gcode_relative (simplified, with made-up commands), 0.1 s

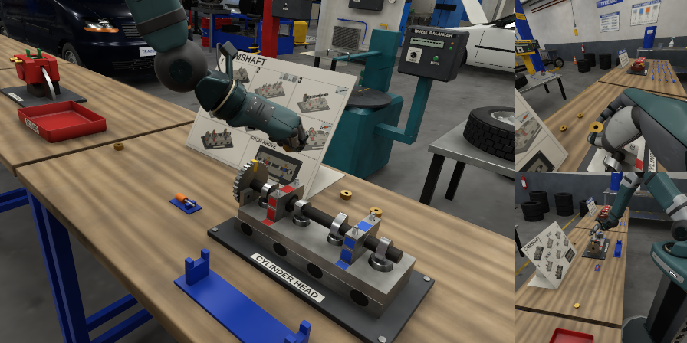R 363 -534 1029, 66 -20 -72, -28 -96 0, 10, tips 16 29 124, 16 63 125, 7 44 63. Base. Camera -247 -632 1279, 87 22 -45, 28 -96 7

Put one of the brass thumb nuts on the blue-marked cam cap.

G91 G1 X-11.3 Y-21.0 Z0.8 A0.1 B0.0 C-1.7 S0.0
